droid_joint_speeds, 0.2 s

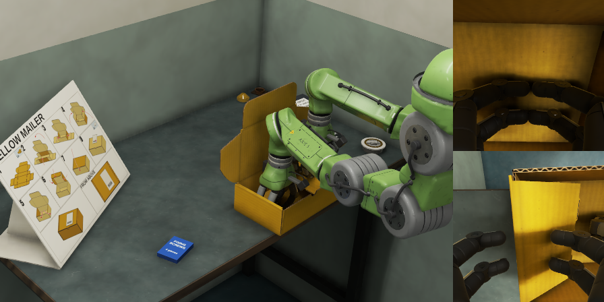R joints -11 7 66 26 43 -124 -36, 570 -99 860, 0 0 -100, -1 100 0, 47, tips 19 -32 131, 18 31 131, -18 31 131, -18 -31 131. L joints -18 12 54 26 35 -110 -36, 570 46 795, 2 0 -100, -2 100 0, 2, tips 18 11 125, 18 -7 125, -18 -7 126, -18 7 126. Torso joints 690. Base. Camera -429 1244 1876, 61 -62 -50, -70 -72 3

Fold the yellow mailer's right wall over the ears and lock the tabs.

[-0.02, 0.03, -0.15, 0.03, -0.09, 0.15, -0.07, 0.63, 0.000, 0.000, 0.000, 0.000, 0.000, 0.000, 0.000, 0.000, 0.000, 0.000, 0.000, 0.000, 0.00, 0.00, 0.00, 0.00, 0.00, 0.00, 0.00, 0.91, 0.000, 0.015, 0.008, 0.000, -0.020, 0.007, 0.000, -0.017, 0.006, 0.000, 0.016, 0.006, 0.000, 0.000, 0.000, 0.00]
